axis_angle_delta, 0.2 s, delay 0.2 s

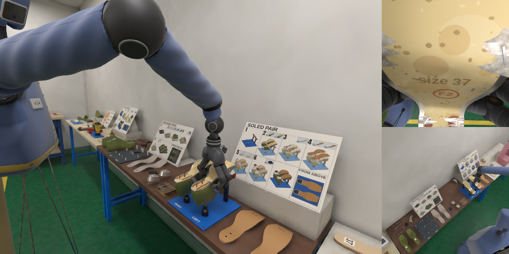R 830 -348 140, 1 1 -100, 30 -96 0, 47, tips 0 -37 163, 15 33 160, -15 31 159. Base. Camera 464 -1005 537, 36 91 -19, 93 -37 3

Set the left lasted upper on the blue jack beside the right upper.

position: -0.1 0.2 -1.7; rotation: 0.02 0.02 1.00 2.5; gripper: 3.2; thumb: 0.0 3.0 -1.4; index: 0.0 -2.3 -0.9; middle: 0.0 -2.2 -1.0
